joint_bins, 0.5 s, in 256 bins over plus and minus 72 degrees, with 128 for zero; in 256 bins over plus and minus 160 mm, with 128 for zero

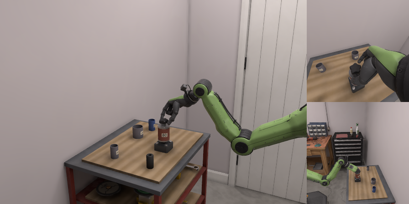R joints 52 10 95 -100 56, 689 -235 159, 42 35 -84, 64 -77 0, 36, tips 14 13 124, 15 83 125, 6 45 70, -10 41 62. Torso joints 555. Base. Camera 362 970 647, 29 -91 -31, -95 -30 -1

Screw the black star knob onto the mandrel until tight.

110 133 178 116 161 135 129 125 128 129 130 128 128 127 129 128 128 130 128 128 128 128
